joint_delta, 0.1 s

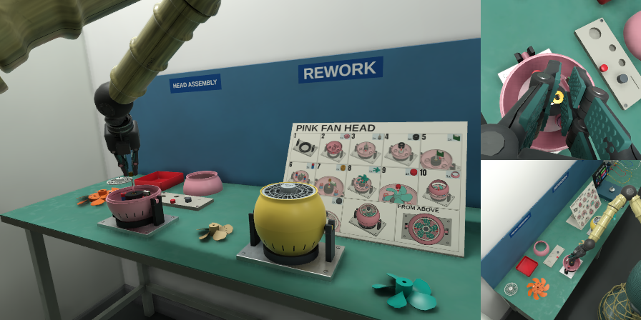R joints 120 20 57 120 68 37 67, 655 144 179, 39 42 -82, 73 -68 0, 12. Torso joints 626. Base. Camera 84 -605 366, 82 53 -21, 53 -85 -7

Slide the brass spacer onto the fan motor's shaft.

R492499498500487500507488 B500500500
